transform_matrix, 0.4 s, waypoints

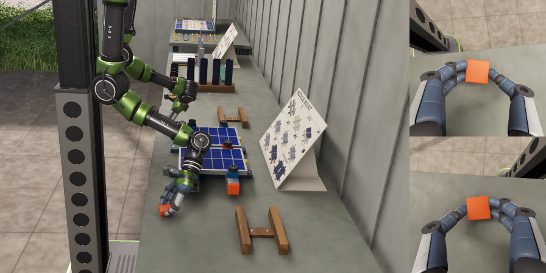R 223 -366 25, -51 -9 -86, -17 99 0, 34, tips 0 -25 144, 12 26 146, -12 26 146. L 196 362 25, -50 10 -86, 20 98 0, 34, tips 0 25 144, 12 -26 146, -12 -26 146. Base. Camera 264 -1612 845, 5 91 -41, 100 -4 5
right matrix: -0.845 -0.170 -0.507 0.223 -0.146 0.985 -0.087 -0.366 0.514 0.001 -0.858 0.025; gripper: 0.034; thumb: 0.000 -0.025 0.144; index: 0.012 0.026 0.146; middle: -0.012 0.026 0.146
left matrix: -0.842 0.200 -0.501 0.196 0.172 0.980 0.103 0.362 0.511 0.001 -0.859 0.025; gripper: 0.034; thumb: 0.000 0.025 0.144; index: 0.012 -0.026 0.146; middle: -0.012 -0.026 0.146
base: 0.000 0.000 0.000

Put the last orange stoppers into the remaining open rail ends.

right matrix: -0.932 0.066 -0.356 0.254 0.122 0.983 -0.138 -0.372 0.341 -0.172 -0.924 0.078; gripper: 0.019; thumb: 0.000 -0.003 0.136; index: 0.012 0.006 0.140; middle: -0.012 0.007 0.140
left matrix: -0.925 -0.147 -0.351 0.234 -0.209 0.967 0.143 0.386 0.319 0.206 -0.925 0.062; gripper: 0.019; thumb: 0.000 0.002 0.135; index: 0.012 -0.005 0.139; middle: -0.012 -0.006 0.140
